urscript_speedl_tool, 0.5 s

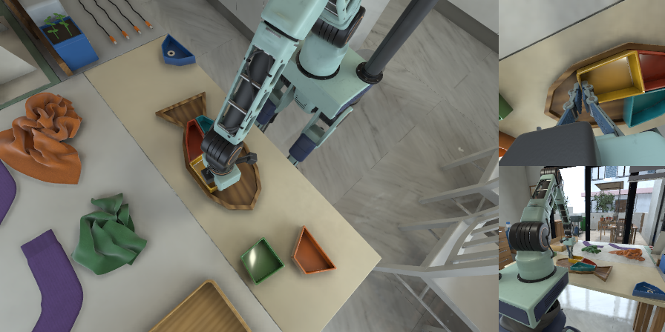R -15 729 238, -2 100 3, -55 -4 84, 4. Base. Camera 1576, 10 92 38, 99 -10 0

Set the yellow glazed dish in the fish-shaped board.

speedl(in_tool([0.002, 0.001, 0.009, 0.00, 0.01, 0.02]), a=5)
rq_move(255)
set_base([0.000, 0.000, 0.000])
